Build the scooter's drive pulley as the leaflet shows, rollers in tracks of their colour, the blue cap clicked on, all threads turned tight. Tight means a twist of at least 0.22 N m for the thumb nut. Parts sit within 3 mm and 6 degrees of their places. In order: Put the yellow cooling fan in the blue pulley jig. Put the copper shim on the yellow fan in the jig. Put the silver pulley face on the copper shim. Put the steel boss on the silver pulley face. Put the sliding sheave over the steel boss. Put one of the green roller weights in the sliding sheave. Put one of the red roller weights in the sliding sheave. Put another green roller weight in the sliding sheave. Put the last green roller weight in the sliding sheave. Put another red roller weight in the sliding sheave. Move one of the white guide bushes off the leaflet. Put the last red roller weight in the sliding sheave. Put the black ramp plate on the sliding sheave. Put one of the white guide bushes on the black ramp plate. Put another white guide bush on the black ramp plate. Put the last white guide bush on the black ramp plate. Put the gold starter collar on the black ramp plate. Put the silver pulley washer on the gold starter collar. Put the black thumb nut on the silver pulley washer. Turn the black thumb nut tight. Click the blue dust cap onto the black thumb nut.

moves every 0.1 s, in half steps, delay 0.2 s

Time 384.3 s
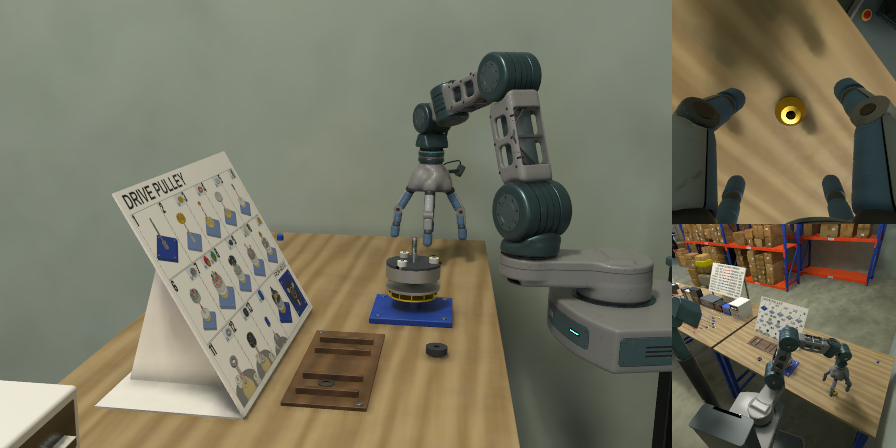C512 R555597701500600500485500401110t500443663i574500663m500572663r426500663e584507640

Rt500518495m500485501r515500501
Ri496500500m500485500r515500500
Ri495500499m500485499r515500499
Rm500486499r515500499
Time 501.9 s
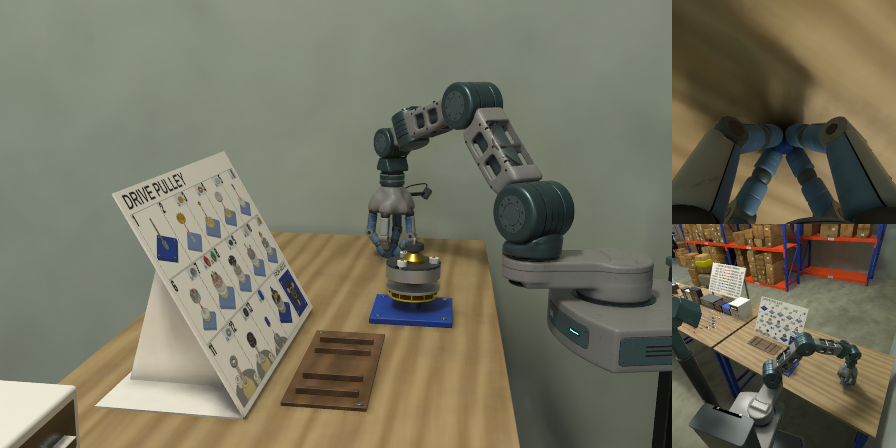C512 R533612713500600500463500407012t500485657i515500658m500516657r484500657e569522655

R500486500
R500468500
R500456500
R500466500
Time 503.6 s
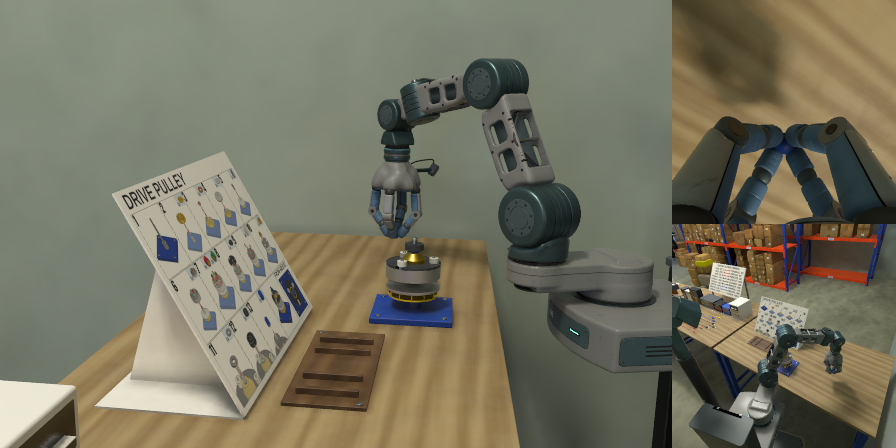C512 R534591683499600501463501407012t500485657i515500658m500516657r484500657e578508628

R502454385
R504456386
R502456385
R503456384
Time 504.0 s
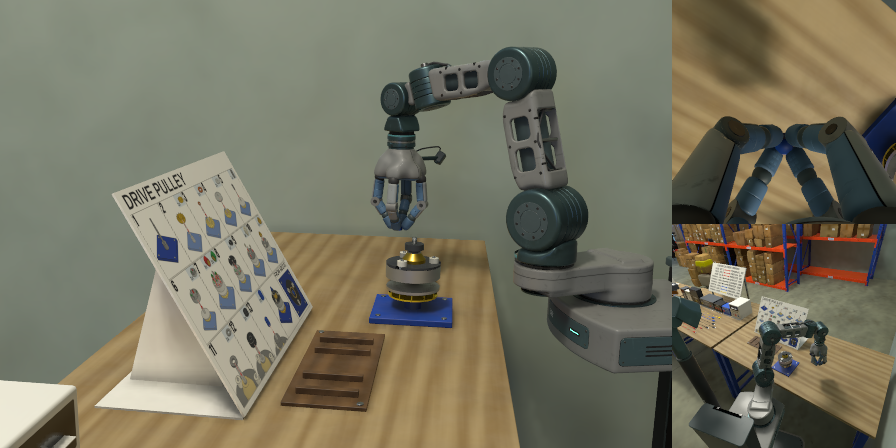C512 R534582659499600501463501407012t500485657i515500658m500516657r484500657e586504610

R503458384
R503462384
R501464383
R501470381e536500452
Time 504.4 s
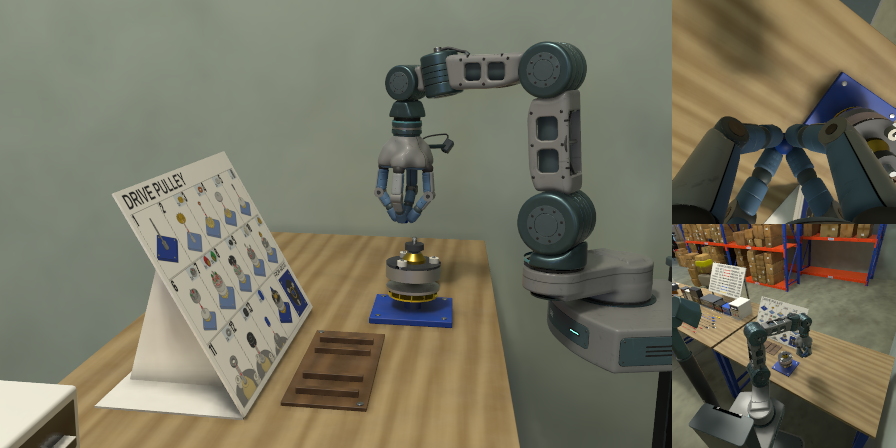C512 R535573635499600501463501407012t500485657i515500658m500516657r484500657e596502596

R501476381
R503490396
R501508429
R499516462
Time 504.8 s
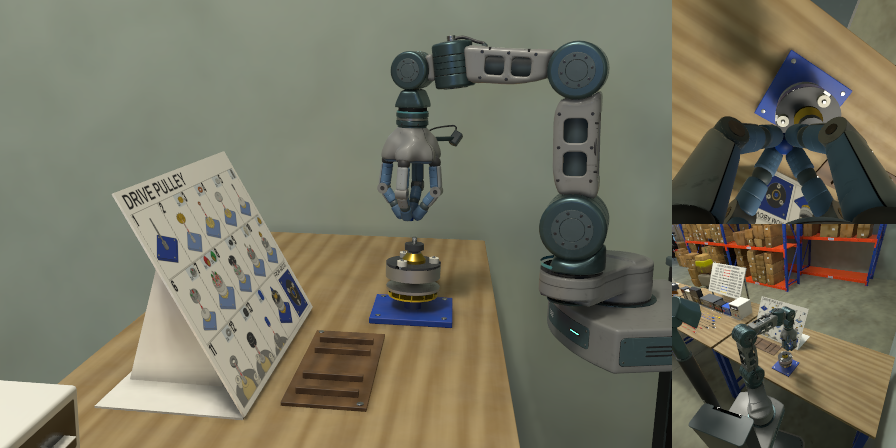C512 R535568611500600501463501407012t500485657i515500658m500516657r484500657e603502588

R499510483
hold
hold
hold
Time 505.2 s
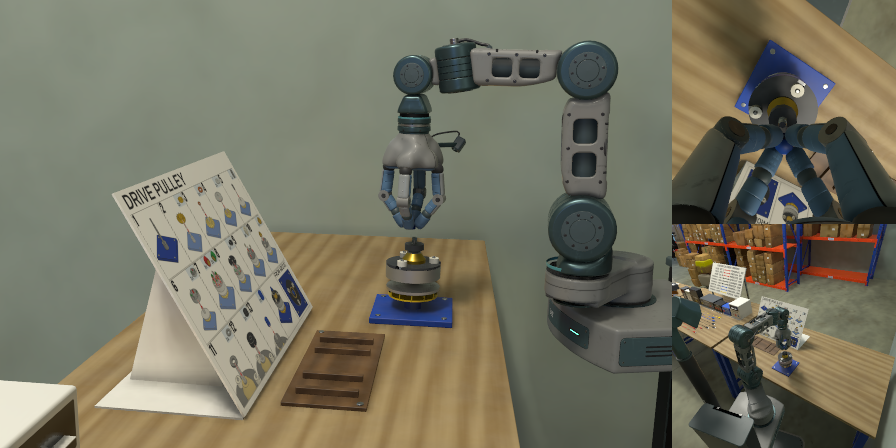C512 R535571605500600501463500407012t500485657i515500658m500516657r484500657e604502587

R501502503
R505504504
R509506505
R508506507
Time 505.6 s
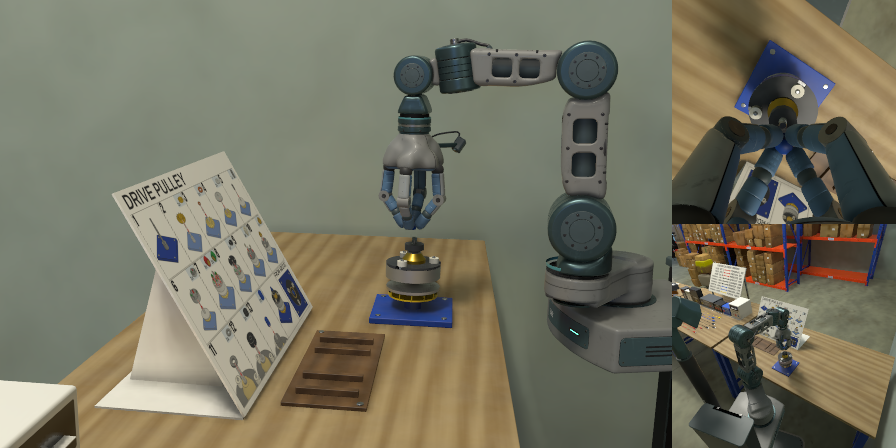C512 R535571606500600500463500407012t500485657i515500658m500516657r484500657e605502587

R508506507
R505508504
R502510501
R500512500
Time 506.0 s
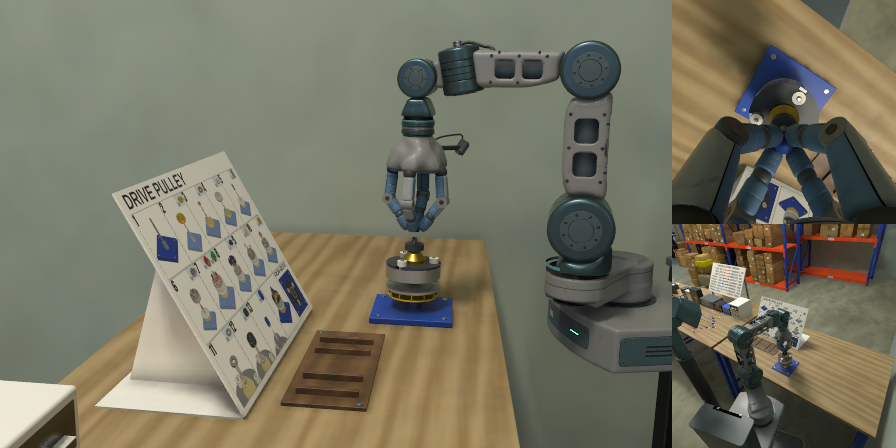C512 R537572607500600500463500407012t500485657i515500658m500516657r484500657e606502586

R500512500
R500512500
R500510500
R500512500
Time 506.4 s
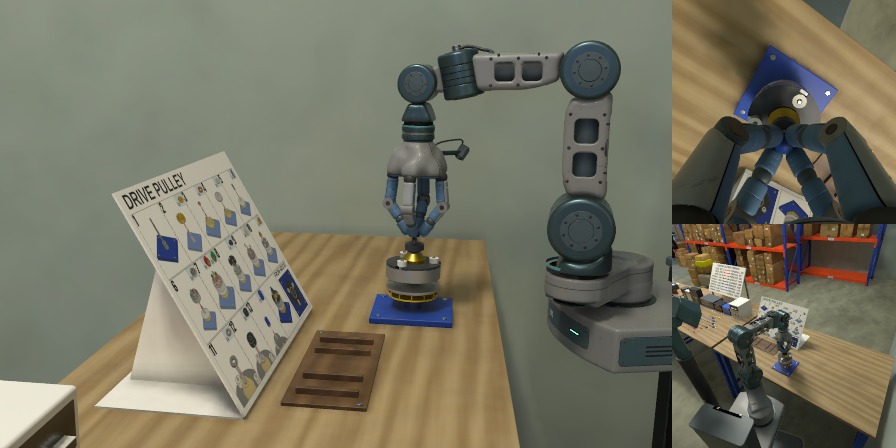C512 R537575607500600500463500407012t500485657i515500658m500516657r484500657e606502586

R500512500
R500512500
Rm500483490r519500490
hold
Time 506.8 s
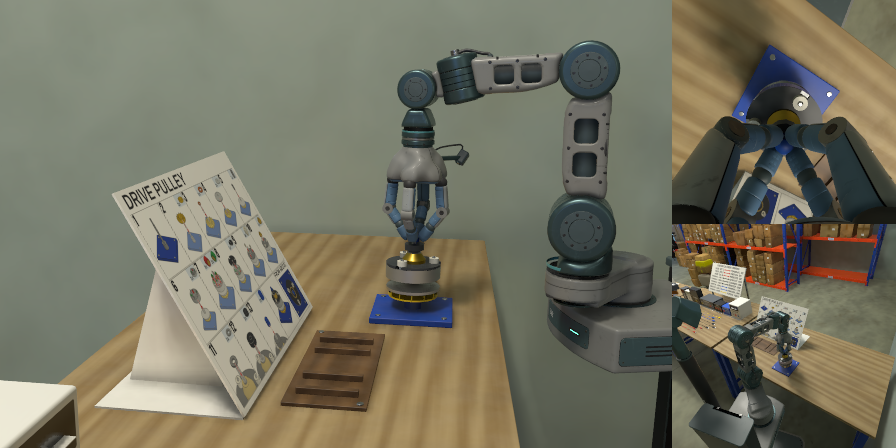C512 R537577607500600500463500407012t500485657i515500658m500516657r484500657e605502586

hold
R500500500
R500492500
R500492500
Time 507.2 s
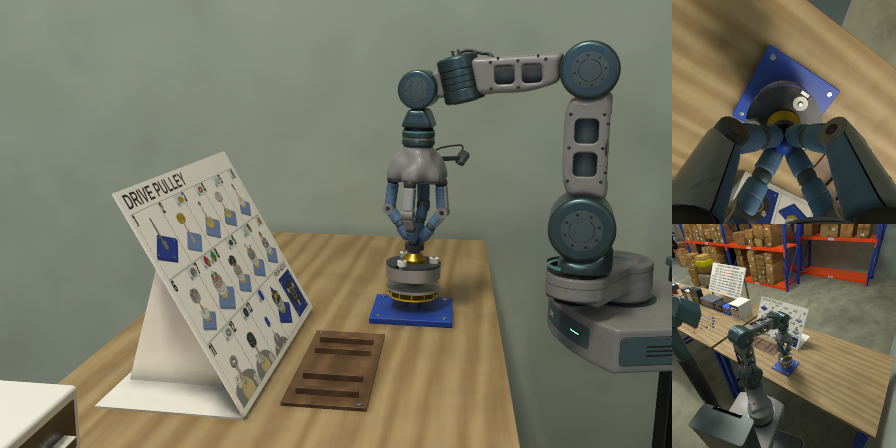C512 R537577607500600500463500407012t500485657i515500658m500516656r484500657e606502586

hold
hold
hold
R500494500
R500486500
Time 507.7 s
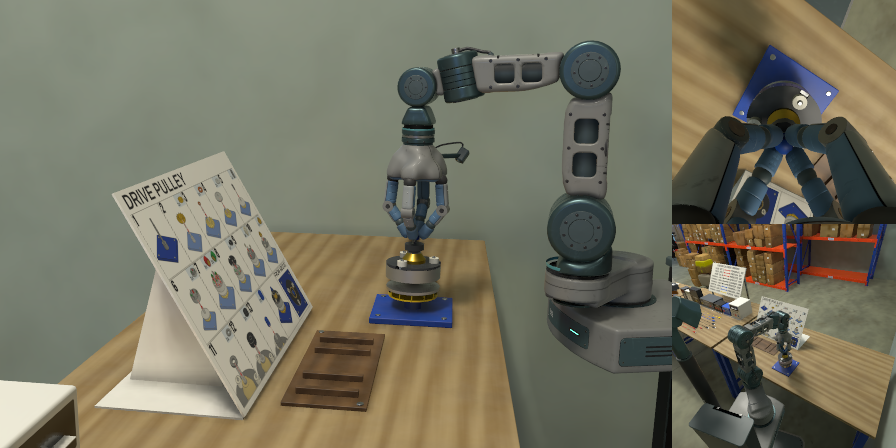C512 R537576607500600500463500407012t500485657i515500658m500516656r484500657e606502586

R500480500
R502476501
R500484500
R500494500
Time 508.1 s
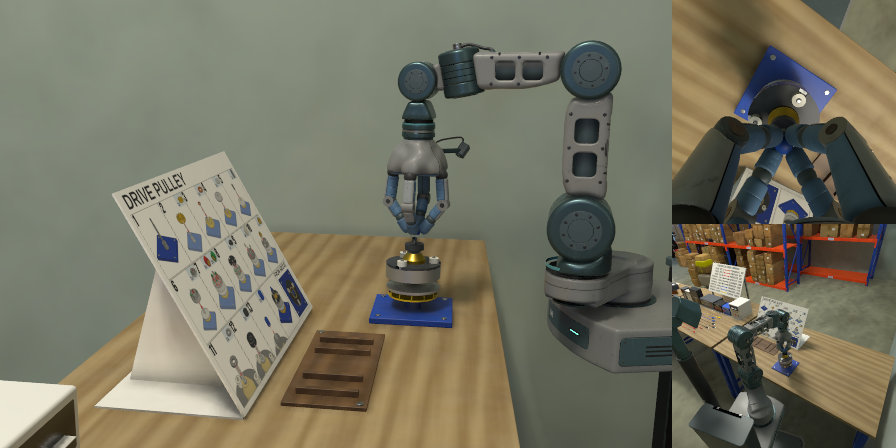C512 R537572607500600500463500407012t500485657i515500658m500516656r484500657e606502586

hold
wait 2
R500502500
R497506501
R497510501
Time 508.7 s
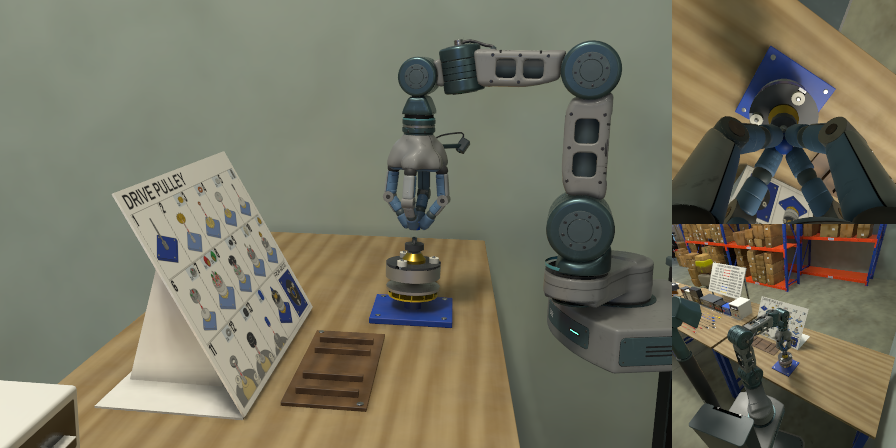C512 R537571607500600500463500407012t500485657i515500658m500516656r484500657e606502586

R498512499
R500512500
R500512500
R500512500
